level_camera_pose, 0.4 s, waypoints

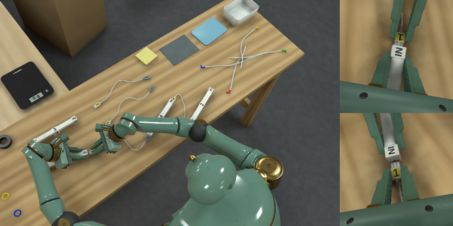R -229 1393 550, -68 69 -26, -36 0 93, 16. L -282 1389 529, 64 73 25, 36 0 -93, 22. Camera 1414, 5 88 46, 100 -6 0
R443848387432569474464500593016 L430847382564573525536500407022

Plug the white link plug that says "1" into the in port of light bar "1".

R442848387432569474465500594000 L429847382564573525536501407000
